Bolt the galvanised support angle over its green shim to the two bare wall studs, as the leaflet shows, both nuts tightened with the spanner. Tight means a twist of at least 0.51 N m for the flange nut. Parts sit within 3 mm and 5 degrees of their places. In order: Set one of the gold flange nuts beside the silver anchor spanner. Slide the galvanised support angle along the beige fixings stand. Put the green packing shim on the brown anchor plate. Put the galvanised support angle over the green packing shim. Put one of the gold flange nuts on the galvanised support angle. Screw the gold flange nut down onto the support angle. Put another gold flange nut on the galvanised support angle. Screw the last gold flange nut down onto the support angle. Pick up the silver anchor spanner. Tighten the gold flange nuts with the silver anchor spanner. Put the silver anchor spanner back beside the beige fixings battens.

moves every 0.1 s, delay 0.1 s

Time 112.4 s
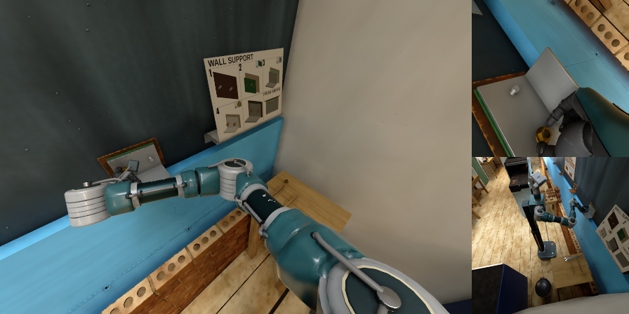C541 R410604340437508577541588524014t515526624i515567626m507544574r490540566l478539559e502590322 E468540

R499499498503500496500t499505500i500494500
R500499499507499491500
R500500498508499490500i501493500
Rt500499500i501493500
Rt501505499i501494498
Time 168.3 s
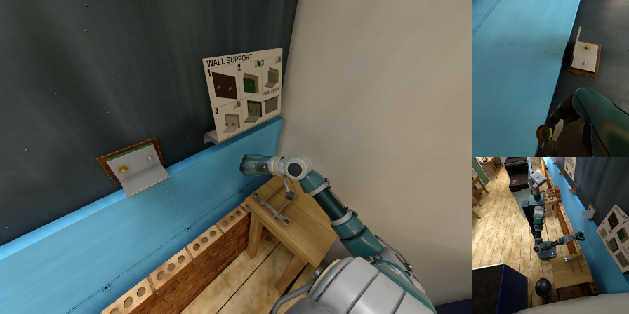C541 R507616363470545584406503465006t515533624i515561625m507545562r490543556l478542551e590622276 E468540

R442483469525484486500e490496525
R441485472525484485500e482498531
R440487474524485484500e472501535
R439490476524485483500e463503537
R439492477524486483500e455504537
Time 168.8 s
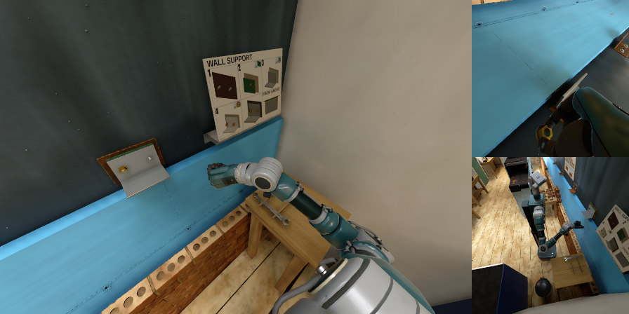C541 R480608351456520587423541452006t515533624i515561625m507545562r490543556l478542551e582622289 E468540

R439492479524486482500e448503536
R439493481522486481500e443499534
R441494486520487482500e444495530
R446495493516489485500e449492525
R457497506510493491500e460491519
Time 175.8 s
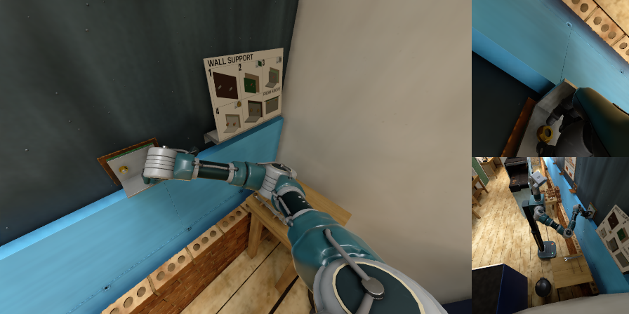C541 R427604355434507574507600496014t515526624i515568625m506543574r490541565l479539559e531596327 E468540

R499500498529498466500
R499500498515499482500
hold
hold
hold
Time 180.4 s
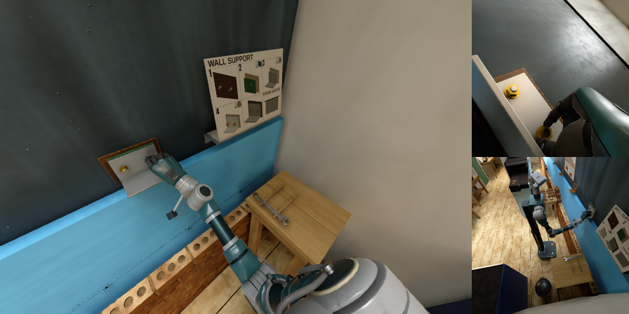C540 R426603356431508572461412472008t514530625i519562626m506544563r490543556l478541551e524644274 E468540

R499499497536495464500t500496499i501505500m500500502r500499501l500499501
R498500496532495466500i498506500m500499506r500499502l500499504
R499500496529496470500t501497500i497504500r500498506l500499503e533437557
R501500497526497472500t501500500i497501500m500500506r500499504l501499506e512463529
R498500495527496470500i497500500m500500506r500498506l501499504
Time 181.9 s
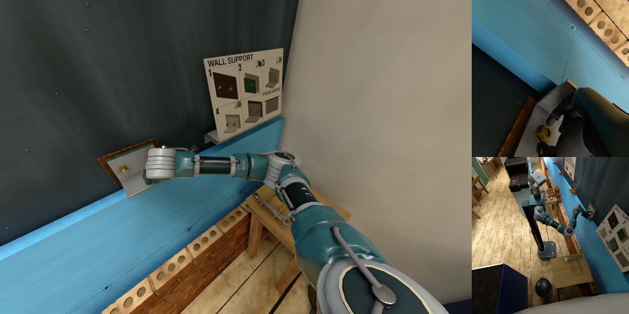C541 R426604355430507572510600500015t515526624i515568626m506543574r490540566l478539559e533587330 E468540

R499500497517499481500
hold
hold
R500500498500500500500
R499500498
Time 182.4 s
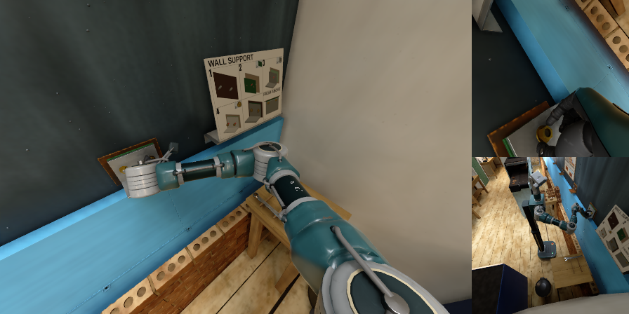C541 R427604355431508572539588528015t515526624i515568626m506543574r490540566l478539559e525582331 E468540

hold
R499500498499502501500t500504501i500494500
R498501497497507503500
R498501497496509504500t500504500i500494500
R498500497497506503500t500506500i500494500
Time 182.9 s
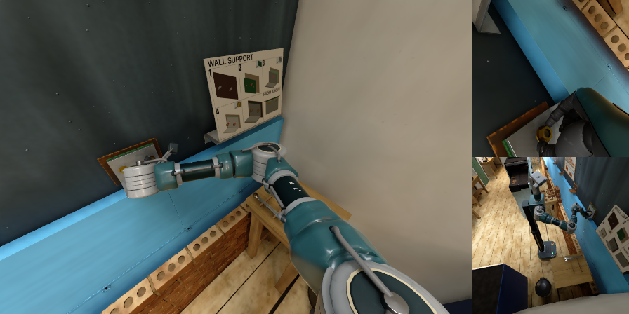C541 R426604355434508574539589525010t515528625i515564626m506543574r490540566l478539559e523582330 E468540

Rt500501500i501494500
Rt501504499i501495499
Rt501508497i502491496m500500498r500500498l501500499
Rt501513497i501489496m500500497r500500497l501500498
R500499498493501508500t501514496i502487496m500500497l500500497
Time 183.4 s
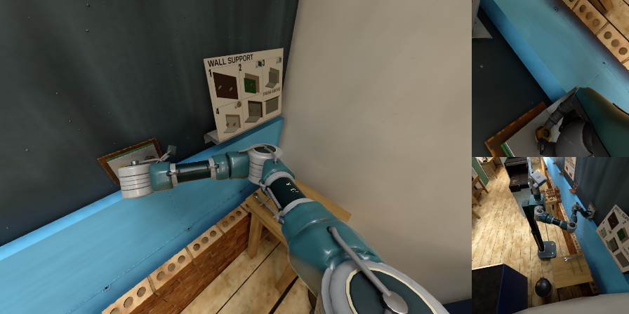C541 R426604355437509577537590520006t515531624i516560626m506543573r490540565l479539559e522583330 E468540

R500499498480502524500i502486496m500500497r500500497
R499500498470504538500t502514496i503484495m500500497l500500498
R500500498466504543500t502515496m500500497r499501498l500501498
R499500498465504544500t503517495i502483494m500500497r499501498
R499499499465504544500t504519494i502483494m500501498l500501498
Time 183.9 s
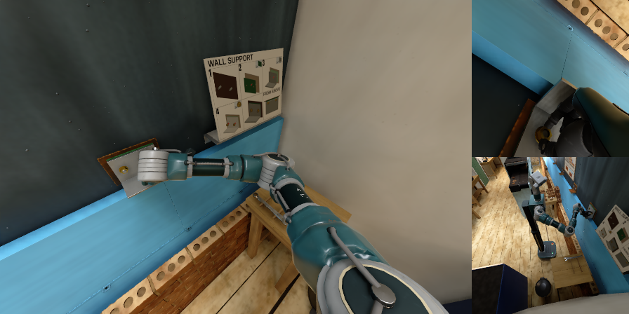C541 R426604355438509578494599485006t513531625i517559626m507543569r490540562l479540555e532591329 E468540

R499499498465504544500t505520494i502482494m500501498r500501498
R499499498465504544500t505521493i503481493r500501498
R499499499466504544500t506523492i504480492m500500499e523542472
R499500499466505544500
R499500499465505545500t506525491i504479491m500500498r500501499l500501499
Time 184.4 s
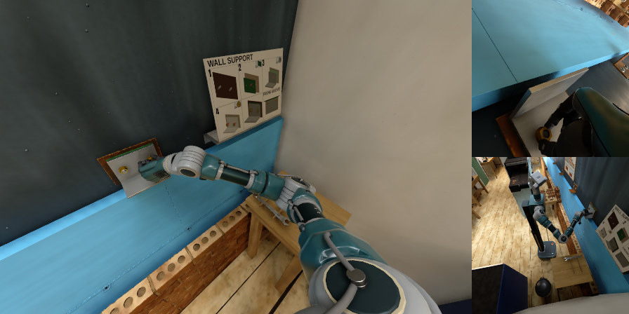C541 R425604355437509577429533438006t513531625i517559626m507544566r490542559l478541553e548614316 E468540

R500501499465505545500t507526490i502478490r500501498
R500502499465505544500t508528490i499478490l500501498
R500501499466505544500t511528489i499477489m500500499
R500500500466505544500
R499501500465505544500e478526471
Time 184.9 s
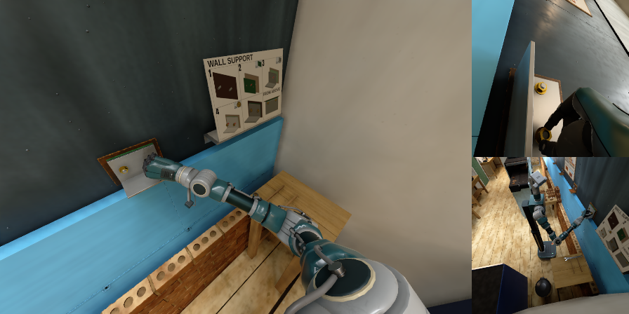C541 R426603355437509577435439454006t514530625i516558625m507544564r490543557l478542551e546631300 E468540

R499502499471505536500
R498503499484503520500
hold
R498502498499501500500
hold
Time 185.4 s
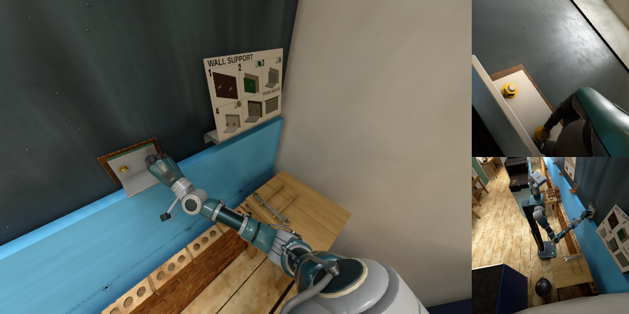C541 R426603356437507577467408482006t516530625i516558625m507544564r490543557l478542551e540637293 E468540

hold
Rm500501499r500501499
Rt502517495i502487495m500500499r500500499
Rt500502500i500499500m500499500r500499500
R497502498507499491500t500499500i500501500m500499501r500500501
R497502498520497474500t500498500i500501500
R498501498531496461500t501498499i500501499
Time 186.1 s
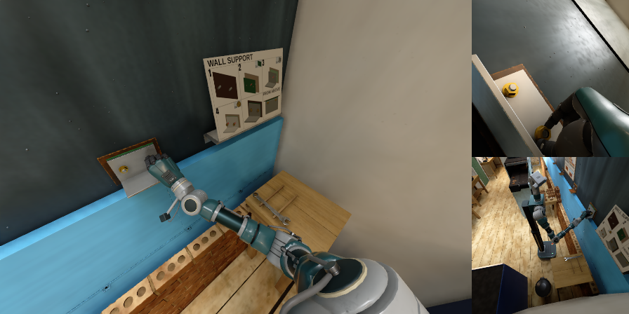C541 R426603356438508578459412476008t516529625i516561626m507544564r490543557l478542551e543635296 E468540

R499500498535496456500t500497500i500501500
R498501497536496454500t500494499i500505499m500500502r500498502l500499501e513473530
R498500497536495454500t499497500i500506500m500499505r500498504l501498505e509468533
R499500498536495454500t499499500m500500504r500499503l500499503
R500499498535495455500t499502500i500502500m500498504r500498504l501499505
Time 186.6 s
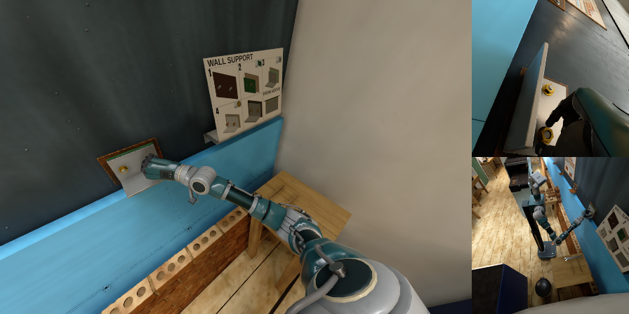C541 R425604355438508578422481440016t516524624i516566625m507544566r490541559l478541553e548624307 E468540

R500499498535496455500i499499500m499500506r500498503l501499504
R500499498535496455500r500498503
R499500498535496455500r500500502l500500502e475460526
R500500498535496455500i500499500l500500501
R500500498534496455500r500501501l500500501
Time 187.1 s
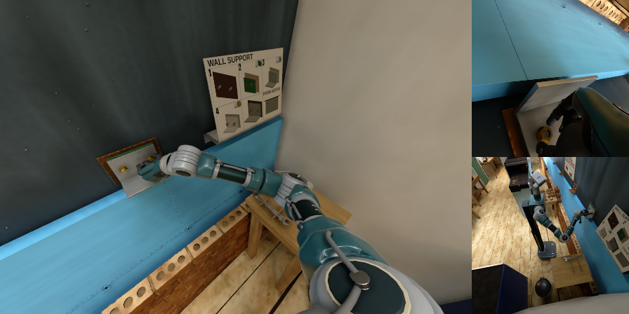C541 R425604355437507578457580458015t515526624i515568626m506543574r490539564l479539559e540599325 E468540

R500500499535496455500r500501501
R500500499535497455500r500501501
R499500498535497455500
R499499498528498463500
R499500497515499479500
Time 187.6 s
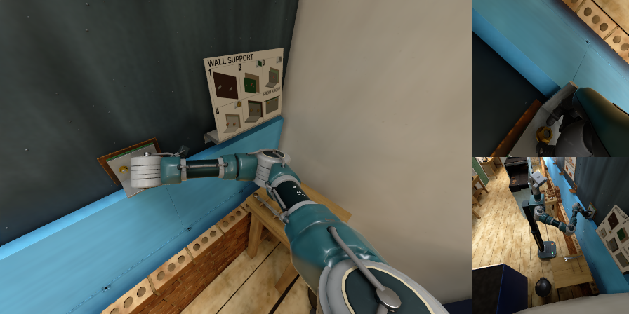C541 R426604355437507577532593517015t515526624i515568626m506543574r490540566l479539560e522583330 E468540

hold
R501501498500500499500
hold
R499500498
R498500498498501503500t499505500i500494500
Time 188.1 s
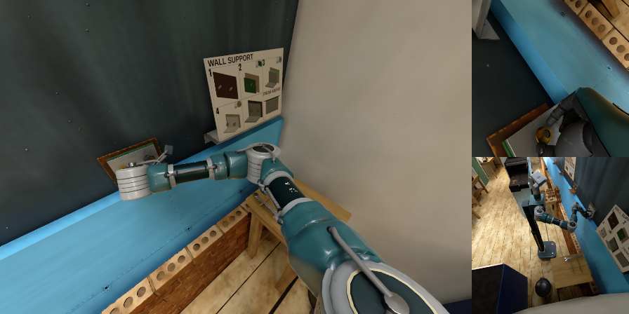C541 R426604355438508578542588524015t515526624i515568626m506543574r490540566l479539560e521582330 E468540

R498500498495504507500
R499500498494505508500t500505500i501494500
R500499498496503505500t501500500i500493500
Rt500499500i500494500
Rt501505499i501495499
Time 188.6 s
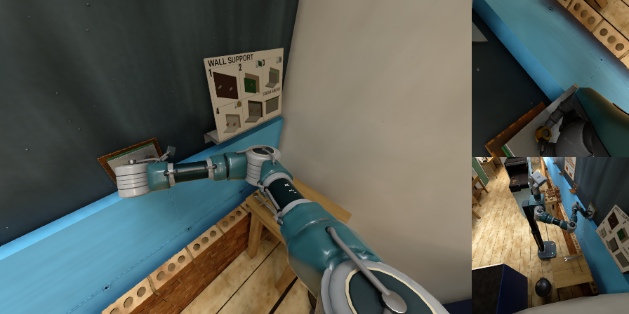C541 R426604355441509580535592516008t515529625i516562626m506543574r490540566l479539560e521584330 E468540

R499499499494501508500t501511497i502491496m500500498r500500499l500500498
R499499498482503525500t501515497i502489496m500500497r500500497
R499500498472504539500t501514497i501487496l501500497
R499500498468504544500i502486496m500500497r500500497
R499500498468504544500t503515496i502485495m500500497r500500497l500501498
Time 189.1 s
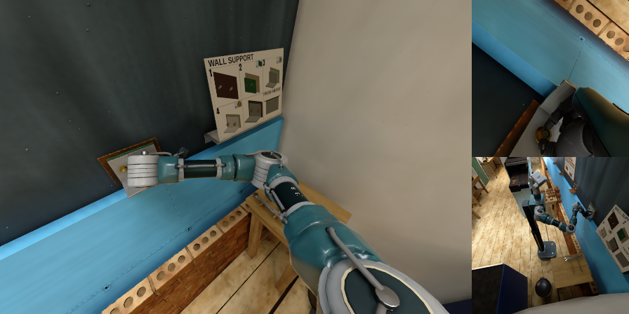C541 R426604355441509581498599488006t513531625i515560626m506543571r490540563l479539557e531593328 E468540

R499499498468504545500t504517495l500501498e536538484
R499499498468504545500t505518494i502484494m500500497r500501498
R499499499468503545500t505519494i503483494l500501498
R499499499468504545500t505521493i503482493m500500498r500501498
R499499499468504545500e514546464
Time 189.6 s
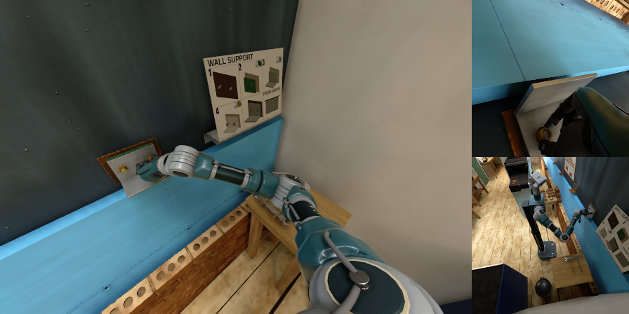C541 R425604355441509580433549444006t513531625i516559626m506544567r490541560l479541554e546612318 E468540

R499500499468505545500t505523492i504481492m500501498l500500499
R500500499468505545500t505525491i504480492r499501499
R499501499468505545500
R499502499468505545500t507527490i500479490m500500499r500501498l500500499
R499502499468506545500t509527490i499478490m500500498l500501499
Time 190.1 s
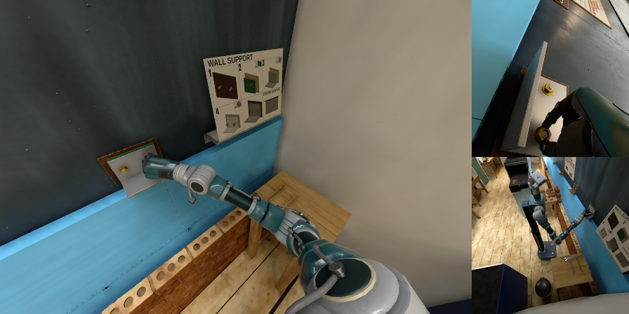C541 R425603355440509579424464447005t511531624i521557626m506545565r490542558l478541553e545629302 E468540

R499502499467506545500t511528489i500476489l500501499
R499502500473505537500e472519466
R499502500485503520500
Ri504477490r499501499l501500499
hold
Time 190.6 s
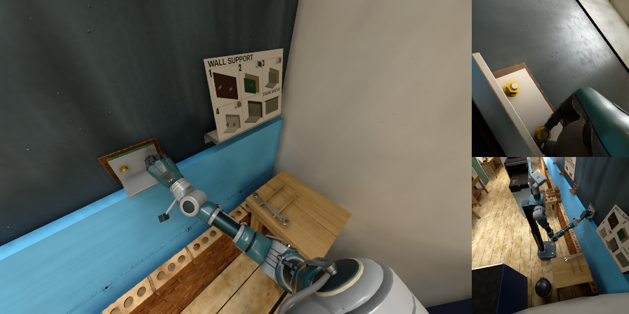C540 R426603356440508580465408483006t516531625i516559626m506545563r490543557l478542552e535641286 E468540

hold
Rt501516495i500485494
R495502497503500496500t499501500i498497499l500500501
R495502497514499481500t500499500i499500500
R496501498526497464500t501498500i499501500
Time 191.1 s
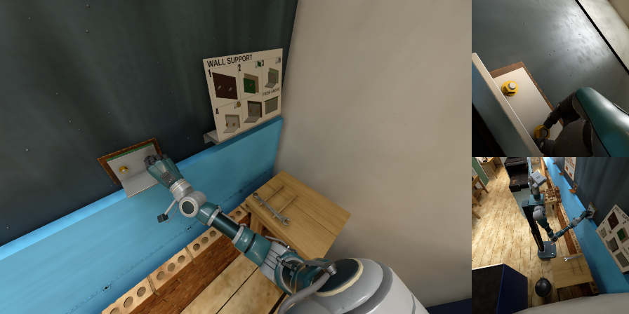C541 R426603356441508580465408483007t517531625i517560626m506545563r490543556l478542551e534641285 E468540

R497501498532496454500t501498500i499501500r501500500
R498501498534495452500t500498499i499501499e524470543
R498502497534495452500t498495499i499506499m500499503r500498503l500500501
R498502498534495452500t497495499i499506498m500500504r500499504l501498505
R499500498534495452500t498499500i499505499m500497506r500498506l500499504
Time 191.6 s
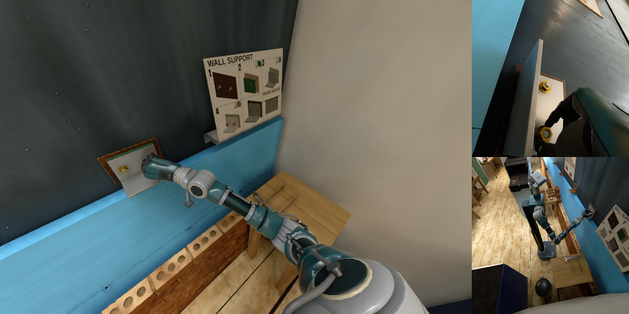C541 R425603355441508580421472445013t518527624i516564626m506544564r490543557l478542552e545629302 E468540

R500499498534495453500t498501500i499501500m500499506r500499503l500499502
R500500498533495453500t499502500m500500505r500500502l501498503e487453536
R499500498533496453500m500501504r500500502l501498503
R499500497533496453500
R500500498533496454500i500499500m500500502r500500502
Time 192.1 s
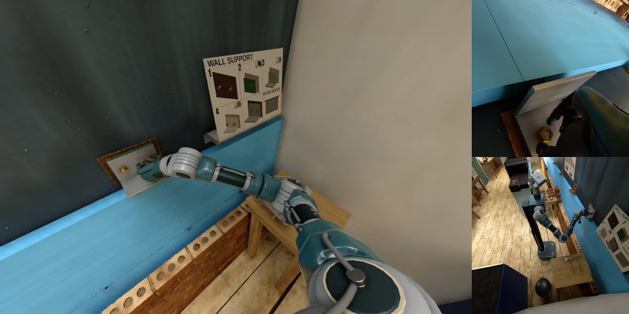C541 R425604355441508580444567452016t515525624i515569625m506543572r490541563l479539558e542606322 E468540

R500500499533496454500r500500502l500501501
R500499499533496454500
R500499498533497453500m500501501r500499501
R500500498531497456500r500499501
R499500498520498472500
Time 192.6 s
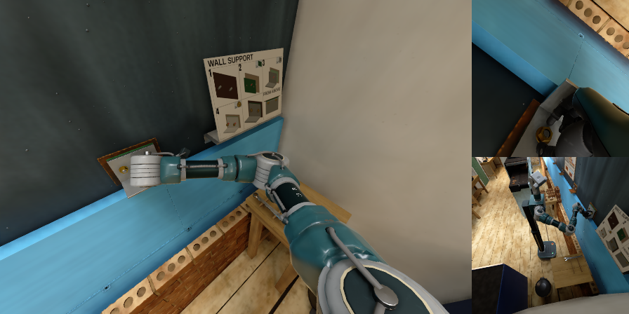C541 R426604355440507580519598505015t515525624i515568625m506543574r490541565l479539559e525587329 E468540

R499500498507500489500
hold
hold
R500500498501500499500t500502500i500498500
R500500498502499497500t500504500i500495500
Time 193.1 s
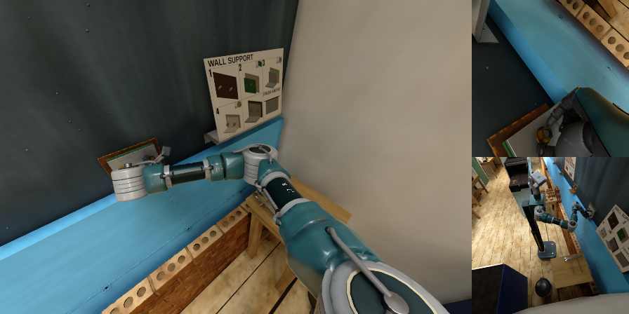C541 R426604356441508580543588522016t515525624i515568625m506544574r490540566l479539559e518583329 E468540

hold
Rt500504500i500495500
Rt500504500i501495500
Rt500499500i501495500
hold
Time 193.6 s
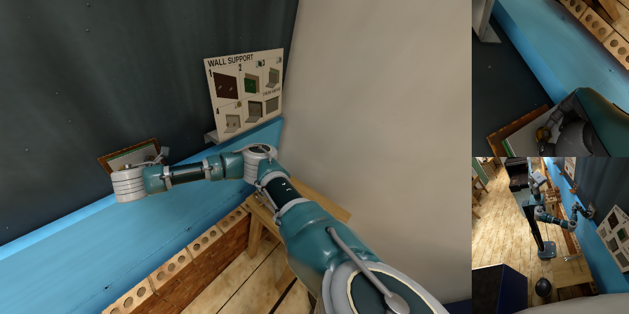C541 R426604355441509580545586524009t515529624i515562626m506544574r490540566l479539559e518582329 E468540

R499500498498501503500t501509497i501491497m500500499r500500499l500500499
R499500498486502519500t502520494i503483493m500500497r500500497l500500497
R499499498474503535500t502526491i504476489l501500497
R500499498467504545500m500500497r500500497
R500499498466505547500m500500497r500500497l501501498
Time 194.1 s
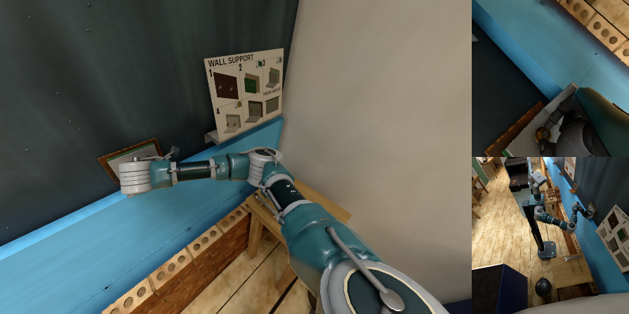C541 R426604355441509580523597506006t514531624i517559625m506544572r490540564l479539557e524587329 E468540

R499499498466505547500t506524492m500500497l500500498
R499499498467504547500t508524492m500500497r500500497l500500498
R499499498467504547500t509524491m500500497r500500497l500500498e534542478
R500499498467504547500
R500499498467504547500t509524491m500500497r499501498l500501498
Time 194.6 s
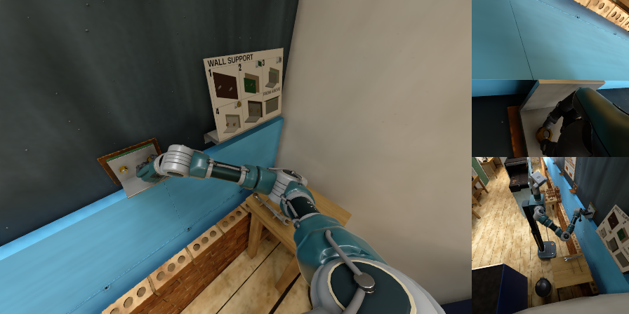C541 R425604355441509580440562449005t512531624i519558625m506544567r491540559l479540554e544609320 E468540

R500500498467504547500e512547462
R500500499466505547500t509525490m500500497r500501498l500501498
R500500499466505547500
R500501499466505547500
R500502499466506547500t508526490i501478490m500501499r499502499l500501499
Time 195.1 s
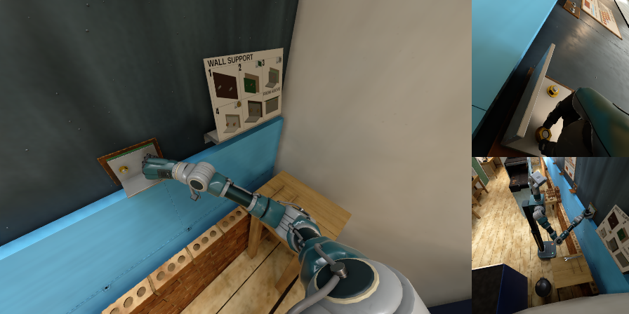C541 R425603355440509579423465446006t514531624i519558625m506544563r490541557l478541551e545631300 E468540

R499502499466506547500
R499503499468506543500e468524460
R498503499479504528500
Rt509525490i499477489
hold
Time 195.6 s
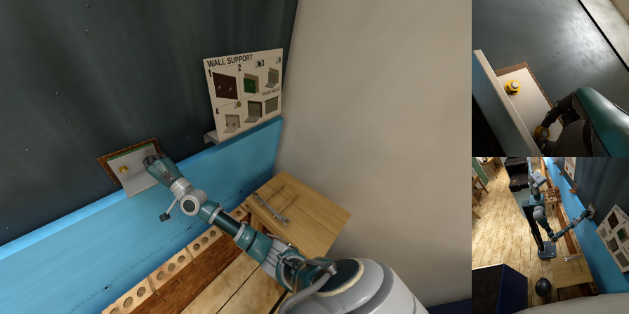C541 R426603356441508580464408483006t514531624i522559625m506545563r490543556l478542550e535641286 E468540

hold
Rt503519494i503483494
R497502497503500496500t497506499i501494499
R496502497514498481500t496499500i501500500
R496501497526496465500t496498500i501500500
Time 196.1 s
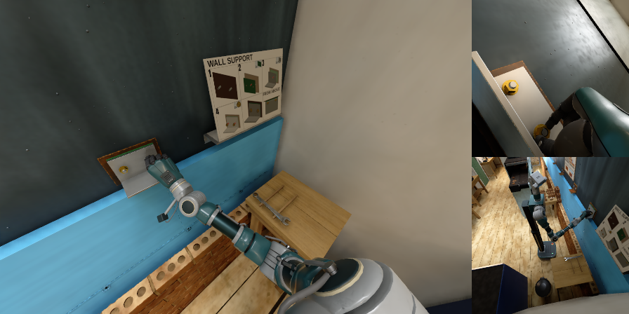C541 R426603356441508581464408483006t521532624i515560626m506545563r490543556l478542550e534641285 E468540

R498501498532495455500t498497500i501500499
R498501498534495453500t498497500i500501499
R498501497534496452500t499495500i500503499m500500502r500499501l500499501e518464544
R499500498534496453500t498497500i499504500r501497503l501497503e512459545
R499500497534495453500i499504500m500499507r500498506l500499504
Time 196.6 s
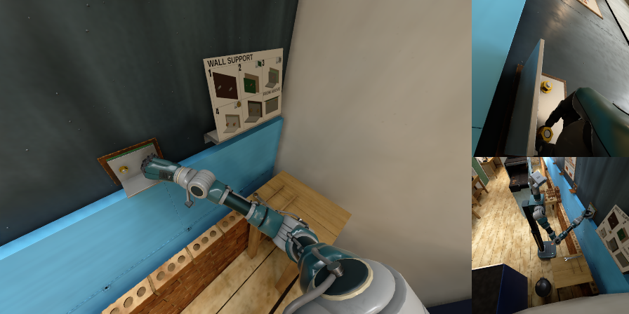C541 R425604356441508581421472445012t517527624i516564625m506545563r490542556l478542551e546629303 E468540

R500500498534495453500t498500500m500499504l501498504e497450543
R500500498533496453500m500499507r500500503l501499505
R499499498532496453500m500500505r500500502
R499499498533496453500m500500505r500500502l500500504
R500500498533496453500r500500502l500500502
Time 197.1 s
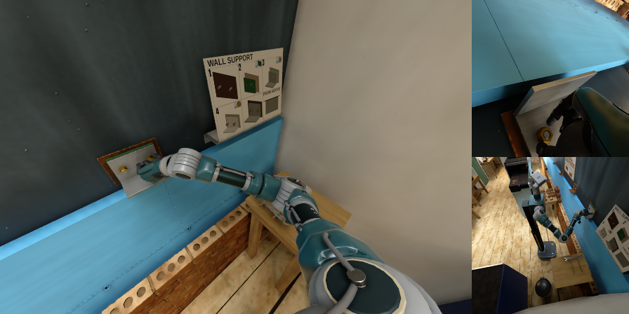C541 R425604355441507580450575456015t515525624i515568625m507543572r490540563l479539558e539601325 E468540

R500500498532496454500r500500502
R500500499532496454500r500500502e461469509
R500500499533496454500
R500500498531497456500
R499499498520498472500
